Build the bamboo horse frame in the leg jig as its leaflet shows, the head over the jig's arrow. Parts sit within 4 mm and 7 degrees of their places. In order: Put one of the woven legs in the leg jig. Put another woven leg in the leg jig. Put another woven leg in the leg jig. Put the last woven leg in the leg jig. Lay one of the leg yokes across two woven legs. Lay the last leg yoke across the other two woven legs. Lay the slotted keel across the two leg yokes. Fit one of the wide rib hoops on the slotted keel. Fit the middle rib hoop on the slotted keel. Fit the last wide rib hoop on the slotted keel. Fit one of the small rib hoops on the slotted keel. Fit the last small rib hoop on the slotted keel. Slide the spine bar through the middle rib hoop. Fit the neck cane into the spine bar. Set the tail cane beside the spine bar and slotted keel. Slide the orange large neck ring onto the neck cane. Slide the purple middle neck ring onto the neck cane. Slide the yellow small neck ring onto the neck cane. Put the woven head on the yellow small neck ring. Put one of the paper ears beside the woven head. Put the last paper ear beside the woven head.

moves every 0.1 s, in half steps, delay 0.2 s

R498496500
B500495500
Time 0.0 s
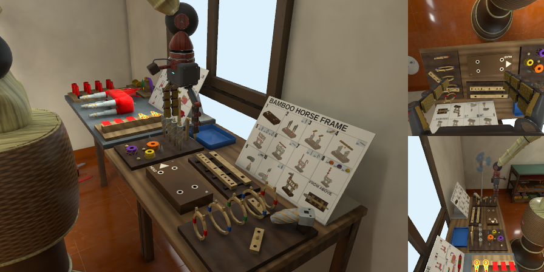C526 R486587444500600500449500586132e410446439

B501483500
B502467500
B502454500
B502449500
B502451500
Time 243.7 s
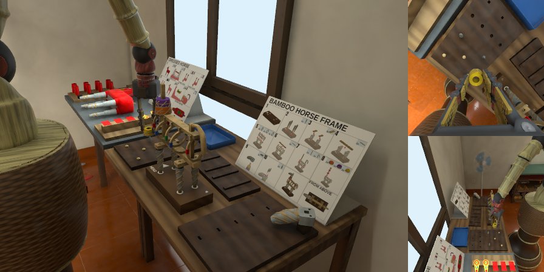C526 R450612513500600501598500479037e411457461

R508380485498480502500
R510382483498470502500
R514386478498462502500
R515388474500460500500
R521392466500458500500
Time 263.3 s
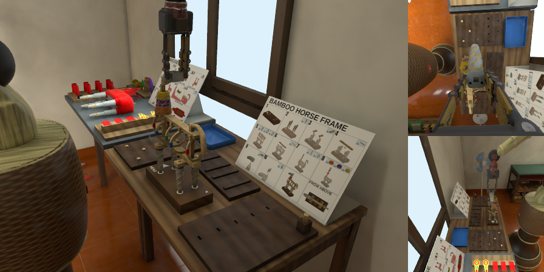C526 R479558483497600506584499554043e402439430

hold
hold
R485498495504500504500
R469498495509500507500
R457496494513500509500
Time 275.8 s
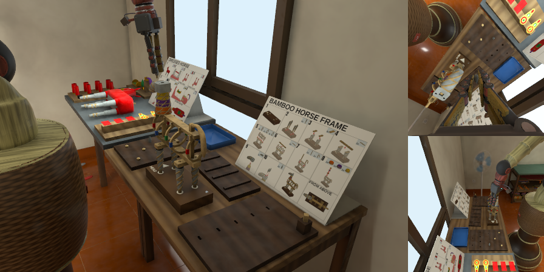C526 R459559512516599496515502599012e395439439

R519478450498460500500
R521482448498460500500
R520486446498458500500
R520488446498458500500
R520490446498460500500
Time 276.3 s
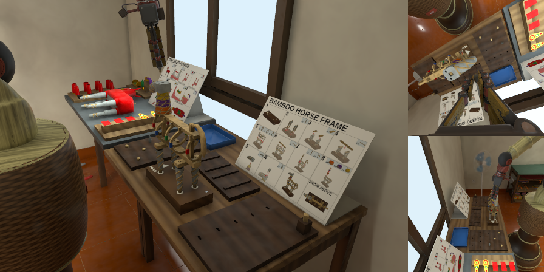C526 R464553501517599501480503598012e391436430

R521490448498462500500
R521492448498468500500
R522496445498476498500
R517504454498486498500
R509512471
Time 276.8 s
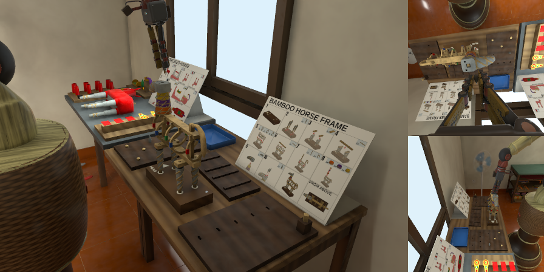C526 R470552488515599505449504586012e388435424

R503512488
hold
hold
hold
hold
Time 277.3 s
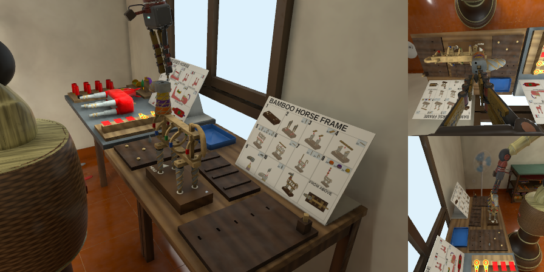C526 R472554483516599505446505584012e389435424

hold
hold
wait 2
R498500498
R498504496
R498508496
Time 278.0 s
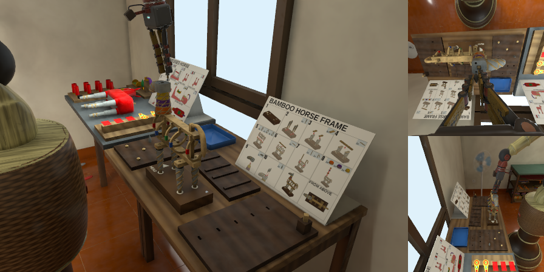C526 R472554483516599504446505584012e389435424

R498506496
R498504498
R500504498
R500506496
R500508496
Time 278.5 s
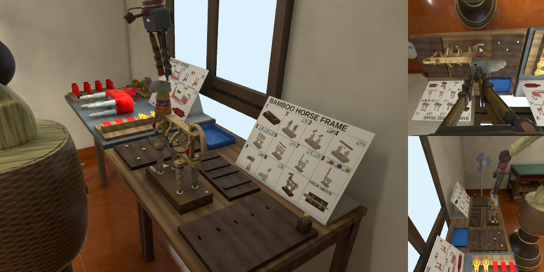C526 R471556483516599504446505584012e389435424

R499508494
R499508494
R499506494
R500504496
hold
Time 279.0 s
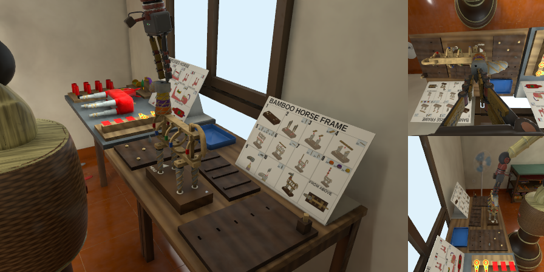C526 R471559483516599504446505584012e390436425

hold
hold
R498496498500500500510
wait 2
R500498496
hold
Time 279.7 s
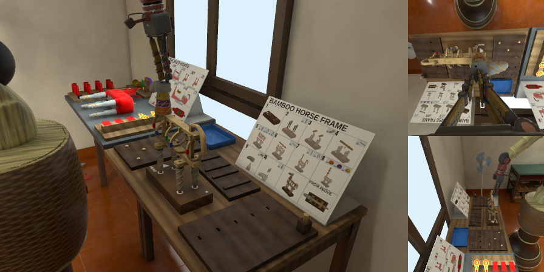C526 R471559483516599504446505584012e390436425

hold
hold
hold
R500488496
R500470496
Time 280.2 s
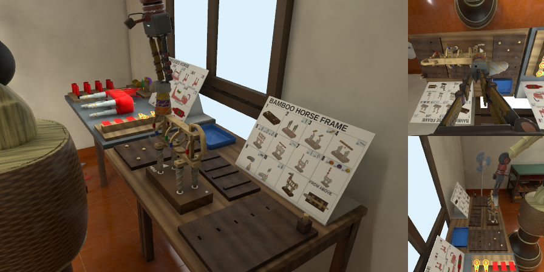C526 R471560483516599504446505584022e390436425

R500450500
R496442504
R490450519
R479474546500500502500
R469500572
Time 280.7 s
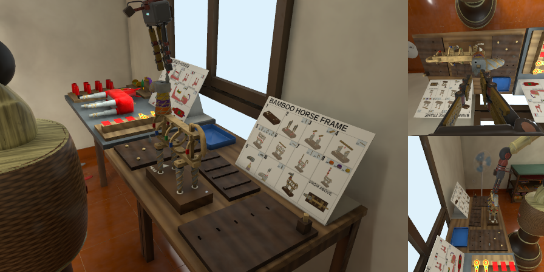C526 R471550484516599504446505584022e387434422

R463526588500500504500
R459540593498500504500
R457546591499500506500
R457550589501500506500
R459554587501500506500
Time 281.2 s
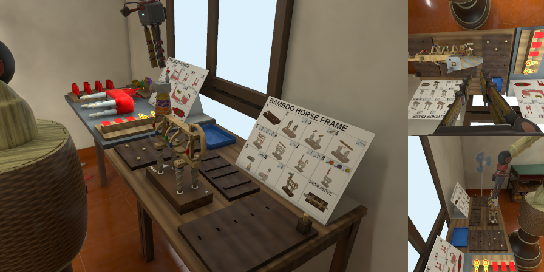C526 R462556506513599502446505584022e393437434

R461556585501500506500
R462562582501500506500
R466572578501498508500
R467580570
R472588561503500506500
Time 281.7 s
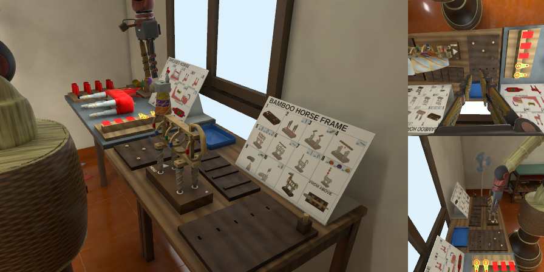C526 R452571528508600501446504584022e400445453

R473594551503500506500
R478600542501500506500
R482602536501500506500
R485606530501500506500
R488608521501500506500
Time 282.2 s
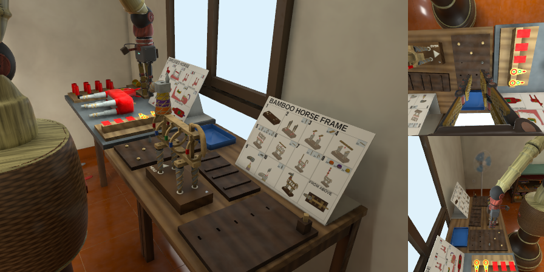C526 R446596542503600500446502584022e407458472

R492610517
R493608511
R494602505
R496586500
R500566498
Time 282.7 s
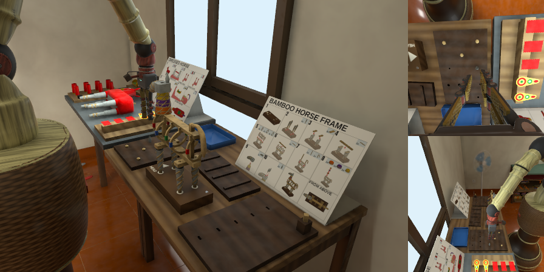C526 R444623547500600499446501584022e413475486

R500544496
R500524496
R500508496
hold
hold
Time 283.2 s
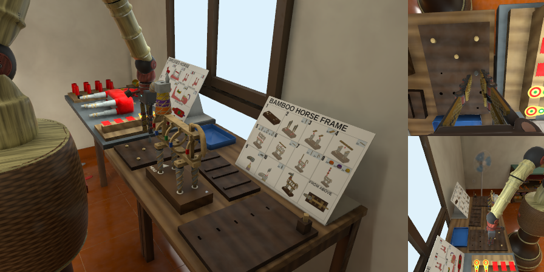C526 R444635547500600500445501584022e415482490

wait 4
R500512498500500500504
R500526498
R498540496
R498538496
R497532494
